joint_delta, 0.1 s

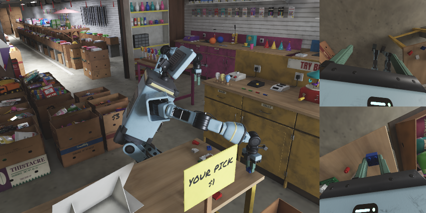R joints 123 54 -123 50 -68 68 -28, 575 -575 45, 1 0 -100, 33 -94 0, 30. L joints 6 140 42 109 134 -82 45, 434 248 362, 1 0 -100, 0 -100 0, 110. Torso joints 366. Base. Camera -44 -1761 984, 7 92 -38, 100 -9 -4

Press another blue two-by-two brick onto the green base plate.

R564550492652442510605470 L499500500500500500500500 B500500500
